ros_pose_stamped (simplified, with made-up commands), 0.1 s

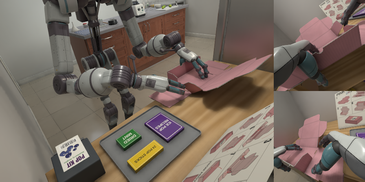R 668 -29 933, -8 81 -58, 99 12 4, 100, tips 21 -2 153, 30 118 155, 6 119 154. L 641 199 878, 30 -2 -95, -95 8 -30, 119, tips 21 11 152, 30 -130 153, 6 -133 154. Base. Camera 1120 -558 1363, -68 49 -54, 65 75 -14
right_pose: {position: {x: 0.6679, y: -0.0292, z: 0.9326}, orientation: {x: -0.584, y: -0.671, z: -0.314, w: 0.330}}
right_gripper: {position: 0.1002}
right_thumb: {thumb_x: 0.0211, thumb_y: -0.0022, thumb_z: 0.1533}
right_index: {index_x: 0.0300, index_y: 0.1183, index_z: 0.1547}
right_middle: {middle_x: 0.0056, middle_y: 0.1186, middle_z: 0.1543}
left_pose: {position: {x: 0.6413, y: 0.1987, z: 0.8776}, orientation: {x: -0.670, y: 0.726, z: -0.111, w: 0.105}}
left_gripper: {position: 0.1190}
left_thumb: {thumb_x: 0.0212, thumb_y: 0.0109, thumb_z: 0.1523}
left_index: {index_x: 0.0302, index_y: -0.1297, index_z: 0.1534}
left_middle: {middle_x: 0.0056, middle_y: -0.1330, middle_z: 0.1538}
base: {forward: 0.0000, left: 0.0000, turn_left: 0.000}

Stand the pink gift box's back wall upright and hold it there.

right_pose: {position: {x: 0.6797, y: -0.0309, z: 0.9312}, orientation: {x: -0.581, y: -0.672, z: -0.312, w: 0.336}}
right_gripper: {position: 0.1047}
right_thumb: {thumb_x: 0.0211, thumb_y: -0.0051, thumb_z: 0.1533}
right_index: {index_x: 0.0300, index_y: 0.1215, index_z: 0.1547}
right_middle: {middle_x: 0.0056, middle_y: 0.1213, middle_z: 0.1543}
left_pose: {position: {x: 0.6408, y: 0.1988, z: 0.8715}, orientation: {x: -0.672, y: 0.727, z: -0.104, w: 0.096}}
left_gripper: {position: 0.1183}
left_thumb: {thumb_x: 0.0213, thumb_y: 0.0108, thumb_z: 0.1523}
left_index: {index_x: 0.0301, index_y: -0.1283, index_z: 0.1541}
left_middle: {middle_x: 0.0056, middle_y: -0.1267, middle_z: 0.1551}
base: {forward: 0.0000, left: -0.0001, turn_left: 0.000}
